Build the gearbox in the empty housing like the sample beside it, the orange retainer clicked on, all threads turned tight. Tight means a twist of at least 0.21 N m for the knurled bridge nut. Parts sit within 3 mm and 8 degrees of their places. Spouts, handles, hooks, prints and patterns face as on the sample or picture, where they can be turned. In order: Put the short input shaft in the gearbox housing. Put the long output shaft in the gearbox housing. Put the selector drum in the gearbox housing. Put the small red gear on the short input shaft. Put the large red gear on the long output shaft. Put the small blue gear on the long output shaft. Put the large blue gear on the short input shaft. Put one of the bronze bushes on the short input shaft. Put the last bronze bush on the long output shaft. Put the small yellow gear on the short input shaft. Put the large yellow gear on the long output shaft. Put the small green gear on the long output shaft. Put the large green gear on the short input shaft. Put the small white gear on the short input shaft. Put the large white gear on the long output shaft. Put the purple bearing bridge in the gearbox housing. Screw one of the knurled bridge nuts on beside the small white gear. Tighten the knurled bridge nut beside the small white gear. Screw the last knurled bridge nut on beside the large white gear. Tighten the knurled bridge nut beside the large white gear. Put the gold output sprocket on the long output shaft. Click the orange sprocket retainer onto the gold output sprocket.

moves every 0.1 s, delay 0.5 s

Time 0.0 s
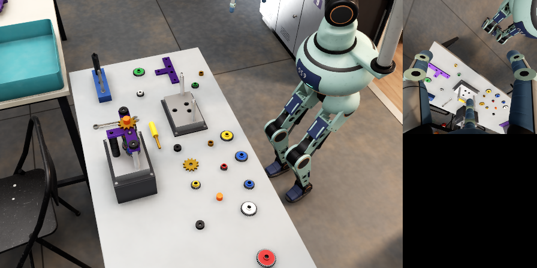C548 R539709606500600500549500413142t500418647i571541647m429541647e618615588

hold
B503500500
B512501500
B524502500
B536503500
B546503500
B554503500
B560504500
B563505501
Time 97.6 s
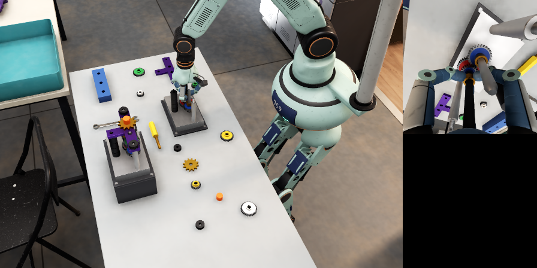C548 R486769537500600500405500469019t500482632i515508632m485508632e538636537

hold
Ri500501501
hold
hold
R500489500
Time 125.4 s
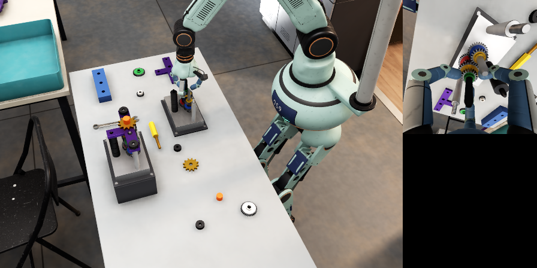C548 R486757537500600500405500469038t500473632i523513633m477514633e545631537

R464502538i501500500
R462508540
R462512541t500499501
R464515540
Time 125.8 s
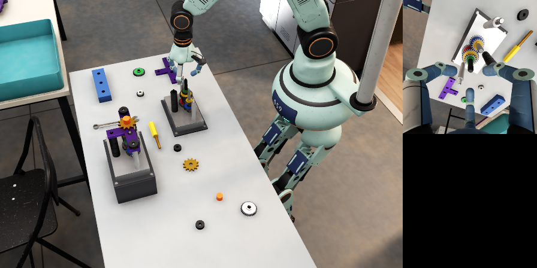C548 R481746542500600500405500469053t500466635i529517636m470518636e549628540

R464516539
R463518540
R464521539
R466524537
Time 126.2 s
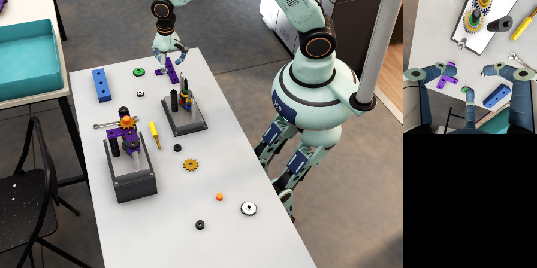C548 R466749559500600499405500469053t500466635i530517636m470518636e536637547

R467526536
R468530534501501501500
R472533529
R482531518
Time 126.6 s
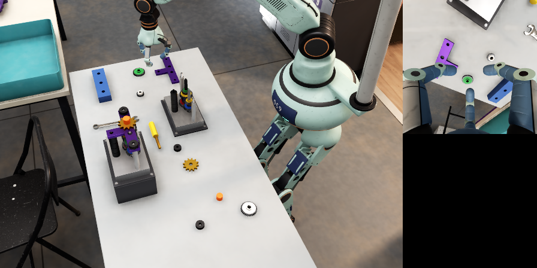C548 R449758579501600499405500469054t500465636i530517636m470518636e523651557

R492525508
R498514502
hold
hold
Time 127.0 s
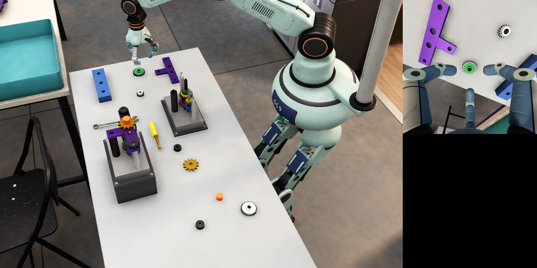C548 R437770591501600500405501469054t500465636i530517636m470518636e513672566

hold
R500507499
R500515499
R499521500
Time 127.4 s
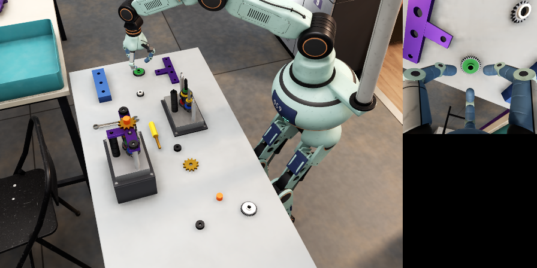C548 R435776594500600500405500469054t500465636i530517636m470518636e511679568

R499522500
R500520500
R500513500t500502498i497498496m502498497
R500508500i498499499m501499499
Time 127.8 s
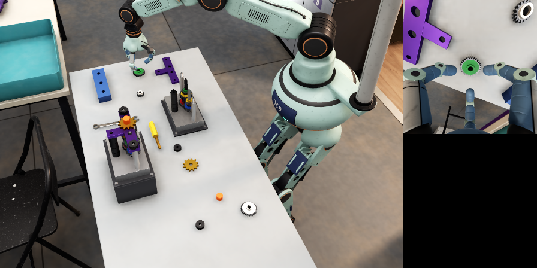C548 R435781593500600500405500469054t500465636i530517636m470518636e511680568

R500505500t500504498i495497499m505497499
R500506500t500501499i499500500m501500500
R500508500t500502500i497498498m504498498
Rt500503500i494497497m506496497
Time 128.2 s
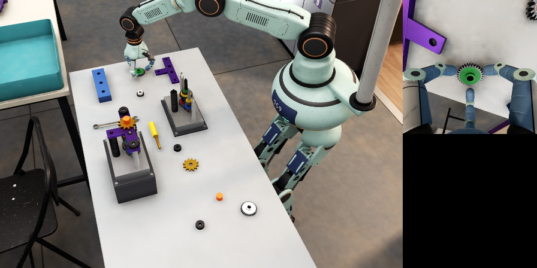C548 R435788593500600500405500469053t500466636i530517636m471517635e509686568

Rt500507497i490495495m509494495
R500506500
Rm508496496
hold
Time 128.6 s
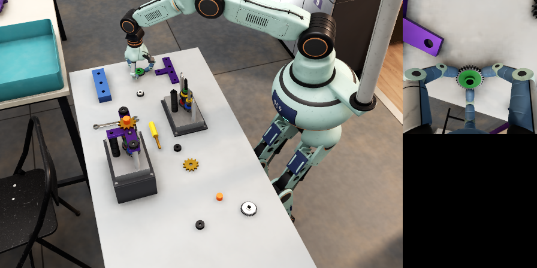C548 R435789593499600500405499469046t500468633i527515633m474515633e509687568

hold
R500500500
R501495500
R501490500
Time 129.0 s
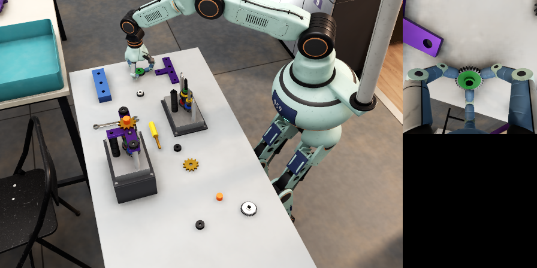C548 R435790593500600500405500469041t500470631i524514631m476513631e509687568

R502485498
R507479491
R514474483
R521470475
R526469469
R527470467500499499500
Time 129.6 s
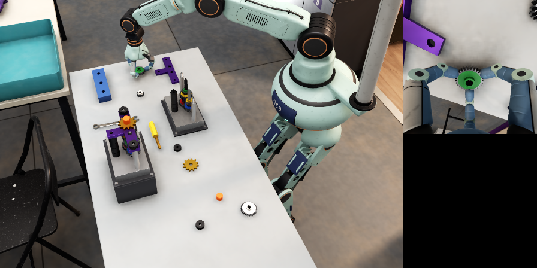C548 R436785593500600500405500470041t500470632i524514632m476514632e510684568

R528471467
R529471466
R529472465
R529474464
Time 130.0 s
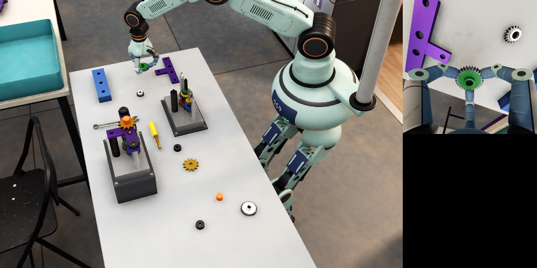C548 R444774583499600500405499469041t500470632i524514632m476514632e515665561

R529475464
R530476464
R530477464
R530479464
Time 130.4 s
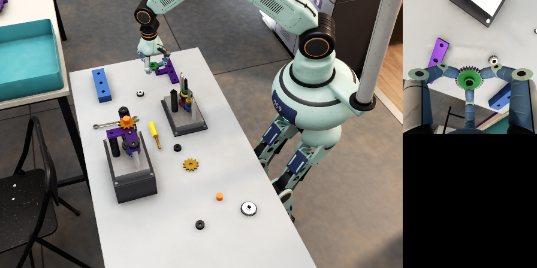C548 R456762568499600501405500469041t500470632i524514632m476514632e526648552

R531481462
R531485462
R531490462
R528499466
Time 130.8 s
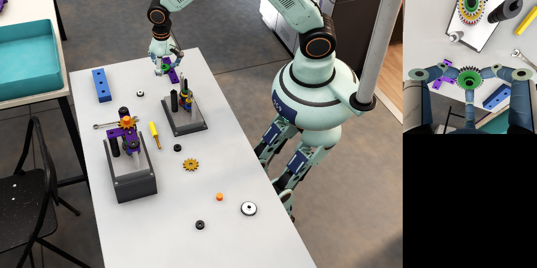C548 R470750550499600501405500469041t500470632i524514632m476514632e538635544

R523509472i493495497m508497497
R513516483
R505517493
R502512498
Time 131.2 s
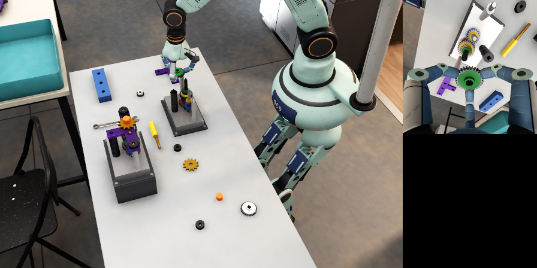C548 R484745534500600501405500469041t500470632i524514632m476514632e550627537

hold
hold
hold
R500503500
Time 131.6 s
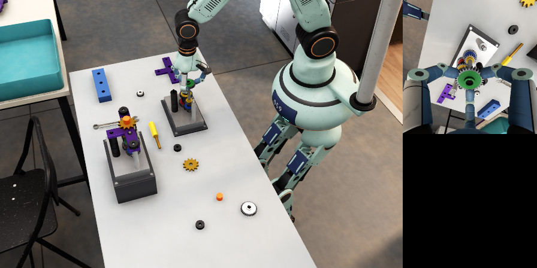C548 R489750528500600501405500469041t500470632i525513632m476514632e551627534

R500506500
R500508500
R500508500
R500513500
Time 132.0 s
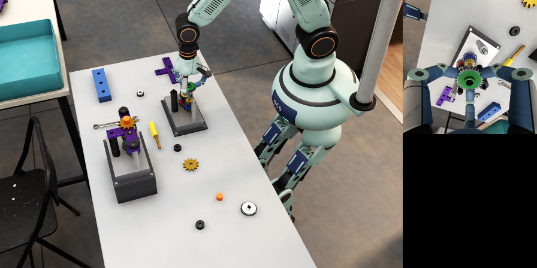C548 R489751527500600500405500469041t500470632i525513632m476514632e551627534

R500517500
R500516500
R500513500t500504498i494497497m505497498
Rt500501499i498499499m502499499
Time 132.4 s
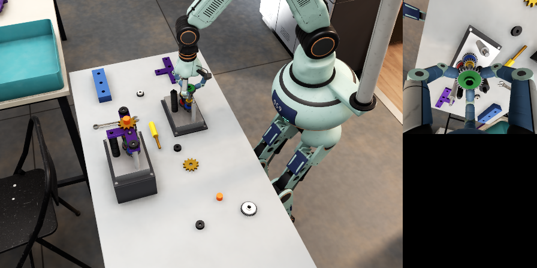C548 R489755527500600500405500469041t500470632i525513632m476514632e549628534

Rt500499500i501500500m499500500
Rt500497501i503501501m497502500
Rt500496502i504502503m496502502
Rm497502502
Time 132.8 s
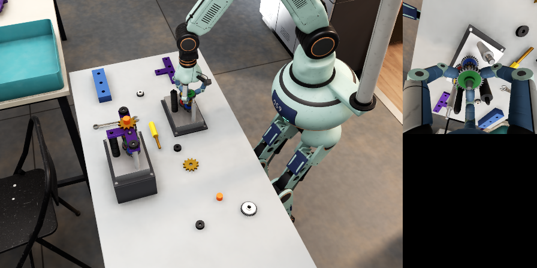C548 R489761527500600500405501469041t500470632i525513632m476514632e545631533

Rt500498502i502502502m497502503
R500498500
R500488500i500502501
R499477500t500507498i496499498m504497498
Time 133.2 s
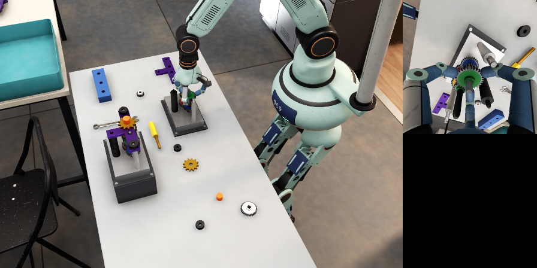C548 R489762527500600500405500469047t500468633i528514633m474516632e544631533

R495469500
R488467501t500505498
R473476502t500501499i497498499m502499499
R459488504i496498499m503498499
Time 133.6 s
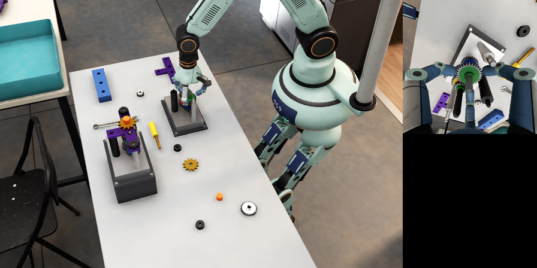C548 R489759527500600500405500469052t500466635i529516635m471517635e546630533

R452501508
R451510513i496498499m504498499
R454518518t500502499i494496498m506497498
R457522522i499499499m502499499
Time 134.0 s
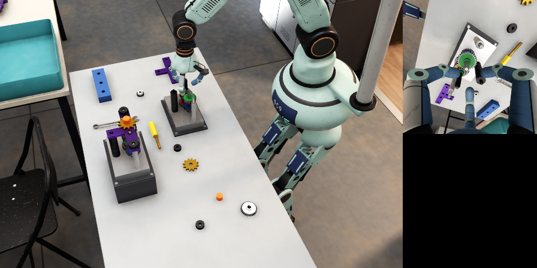C548 R483747528500600500405500469042t500472633i526515633m475514633e549628535

R461524526t500505499i496498498m504498498
R465526531t500502501i502501501m498501501
R469528534
R473530535
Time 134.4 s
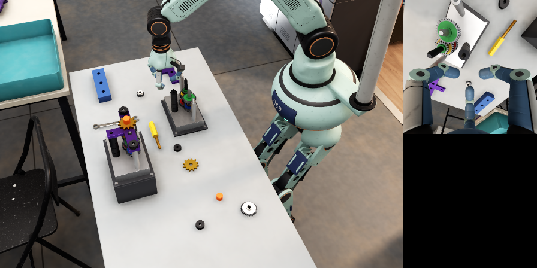C548 R462750534501600500405501469036t500472632i521512632m479512632e535639536

R477531534i502501501
R482529531
R490525520
R496519509
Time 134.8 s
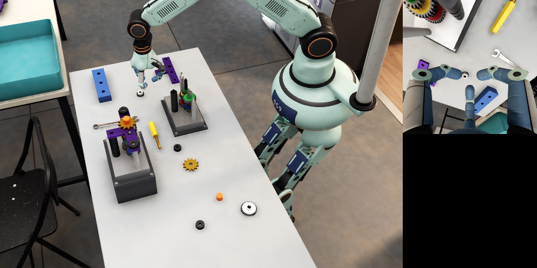C548 R447761546501600500405501469032t500475632i520512632m480512632e521653542

R499510503
hold
R500501500
hold
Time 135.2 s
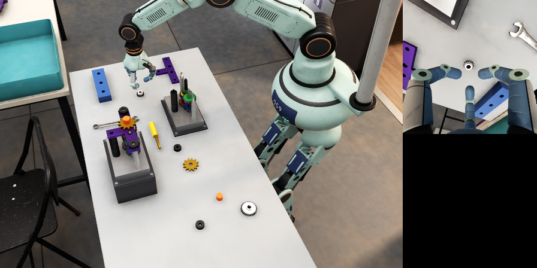C548 R440774559501600500405501469034t500475633i522513633m479512632e514666549

hold
hold
R501508500
R501516499
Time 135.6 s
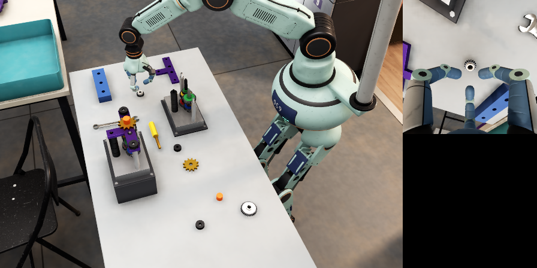C548 R439776560500600500405500469034t500475633i522513633m479512632e513667549

R500523499
R500525500
R500521500
R500513500
R500506500
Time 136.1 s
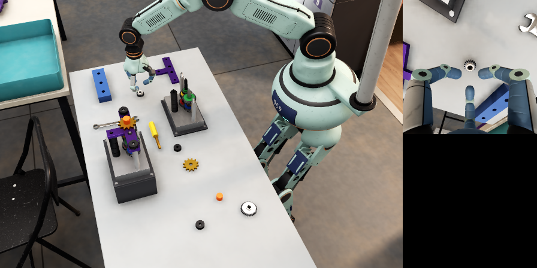C548 R440779560500600500405500469034t500475633i522513633m479512632e512669549

R500502500
hold
Rt500501500i499500500
R500501500t500503499i497498499m503498499
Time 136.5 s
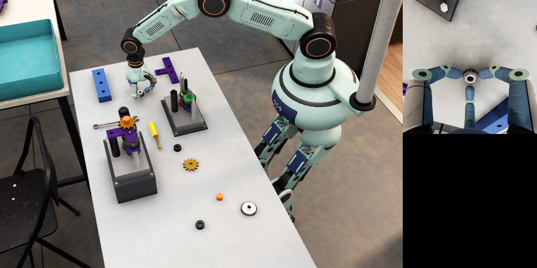C548 R440788559500600500405501469034t500475633i522513633m479512632e510675550

Rt500503500i497498500m503499500
Rt500502499i497498499m503498499
Rt500499500i500500501m499500500
Rt500502499i497498499m503498499
Rt500499501i500500501m499500501
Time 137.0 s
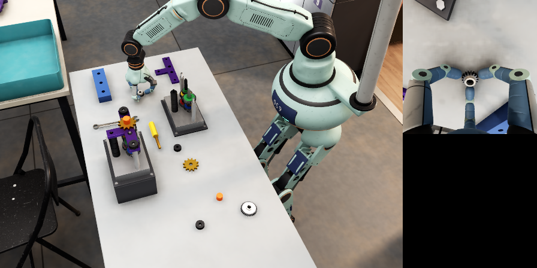C548 R440789559500600500405500469033t500476633i521512632m479512632e510675550

R500503500t500502499i497498498m503498499
R500505500t500503499i495497497m505497498
Rt500506498i492496496m508496496
R500504500t500505498
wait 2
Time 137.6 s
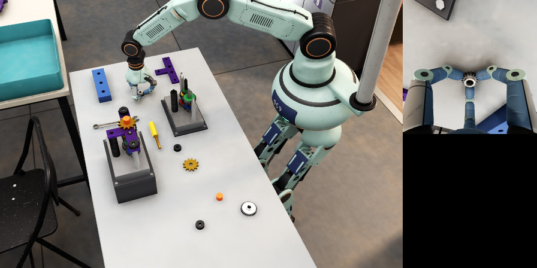C548 R440789559500600500405500469027t500478632i518510632m482510632e510675550

R500499500t500504499
R500494500
R500488500
R503481498
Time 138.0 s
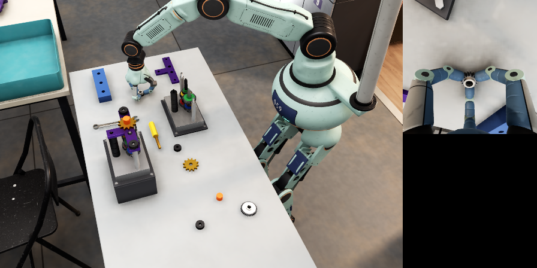C548 R440790559500600500405500469022t500480631i516509630m484509631e509676550

R510471494
R517463489
R524460485
R529461482
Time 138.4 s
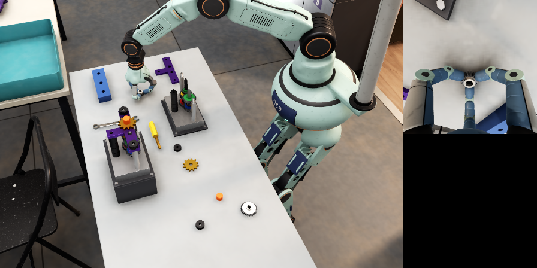C548 R440787559500600500405500469022t500480631i516509631m484509631e510674549

R532462480
R533465479
R535467478
R536469478i494495497m507497497
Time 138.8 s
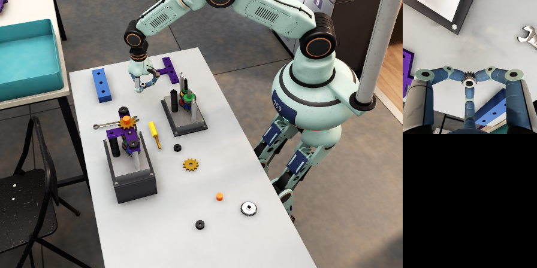C548 R446773555500600500405500469022t500480631i516509631m484509631e517659547

R537470477
R539473476
R540479475
R540485474
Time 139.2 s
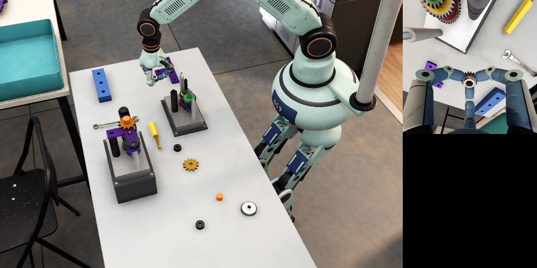C548 R460757546499600500405500469022t500480631i516509631m484509631e531642541

R535498478
R527510483
R515517490499501499500
R506519495
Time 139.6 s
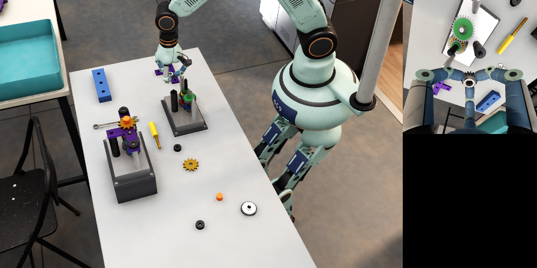C548 R479745534499600500405500469022t500480632i516509631m484509631e547629537

R501513498
R500504500
hold
hold
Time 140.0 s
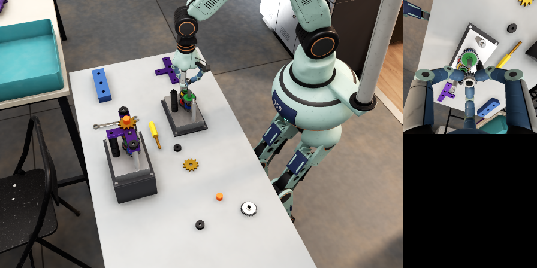C548 R489748528500600500405500469022t500480632i516509631m484509631e553626535

R500503500
R500507500
R500508500
R500507500
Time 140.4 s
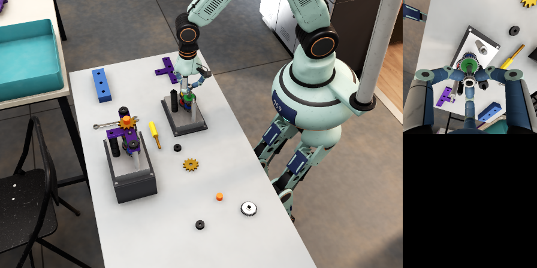C548 R489751527500600500405500470022t500480632i516509631m484509631e551627534

R500510500
R500514500
R500513500
R500511500i495498497m504497497
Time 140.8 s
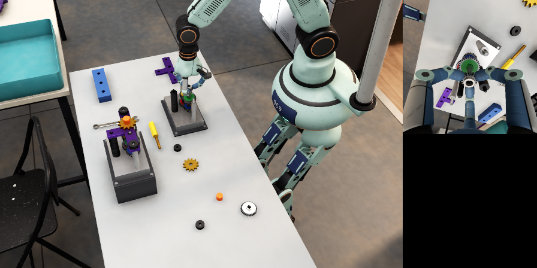C548 R489754527500600500405500470022t500480632i516509631m484509631e549628534

R500506500t500501499i498499499m502499499
Rt500499500i501500500m499501500
Rt500497500i503501500m498502500
Rt500496500i503501500m497502500
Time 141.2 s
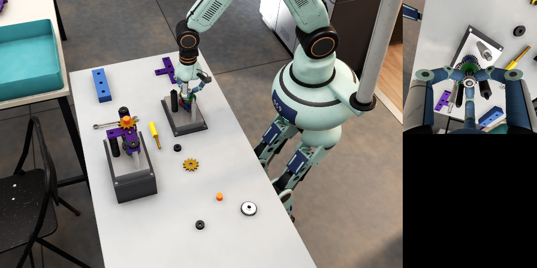C548 R489759527500600500405500470022t500480632i516509631m484509631e546630534

R500500500t500497500i502501500
Ri502502500
Rm498501501
Rt500500501i502502501
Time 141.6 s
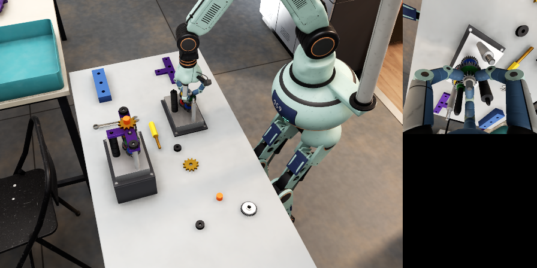C548 R489760527500600500405500470025t500478632i517509632m482510632e545631533

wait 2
R500488500t500491502i510506505m490506505
R501476498t500489504
R505466492
R509463484
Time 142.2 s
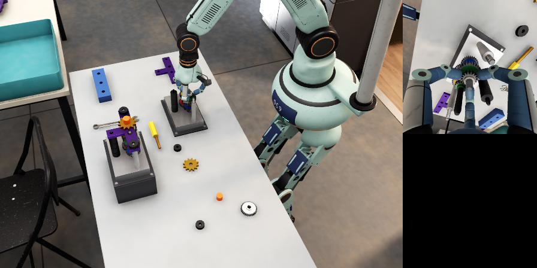C548 R489760527500600500405500470032t500476632i521512632m479512632e545631533

R514470472i502501500m498501500
R519482461
R522492454
R523499452
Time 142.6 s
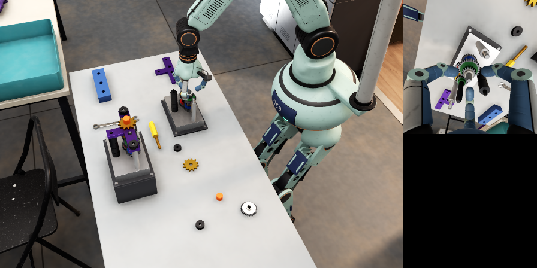C548 R490751526500600500405500470052t500466636i529517637m471517637e552627534

R523505452
R523509453
R523512454
R523514454
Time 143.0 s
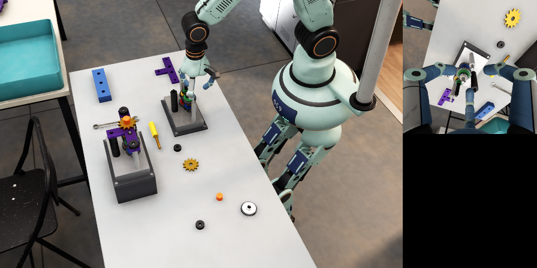C548 R497742510500600500405500470055t500465637i531518637m469518637e561623531

R522514454
R522516454
R522517454
R521518455
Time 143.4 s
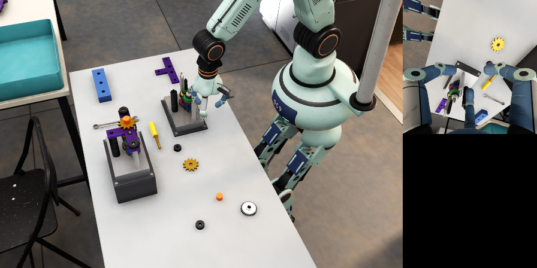C548 R507745489500600501405500470056t500465637i531518637m469518637e562624524

R522519454
R522520455
R521520456
R521520457
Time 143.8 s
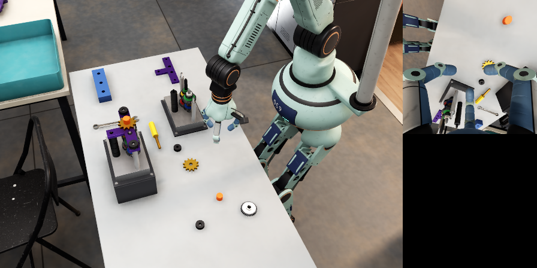C548 R517752470500600501405500470056t500465637i531518637m469518637e560628514

R521521457
R520522458
R519522460
R516520467
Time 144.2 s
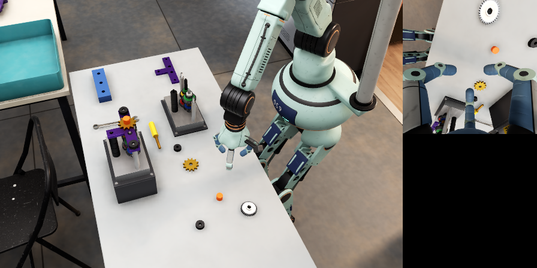C548 R526761450500600501405500470056t500465637i531518637m469518637e559635500

R511518479
R505514491
R501508498
hold
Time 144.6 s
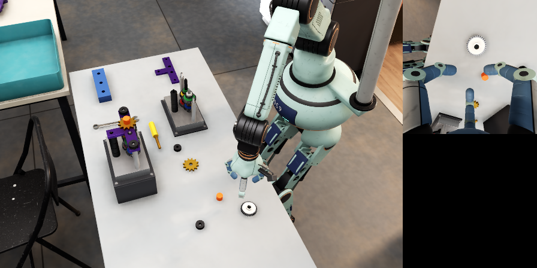C548 R534770431500600501405501470056t500465637i531518637m469518637e560645487

hold
hold
R500507500500500501500
R500515500
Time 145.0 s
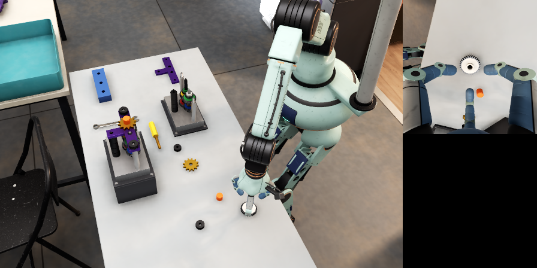C548 R538776426500600500405501469056t500465637i531518637m469518637e561650481

R500520500
R499522500
R499518500
R500512500t500501498i497498496m503498496
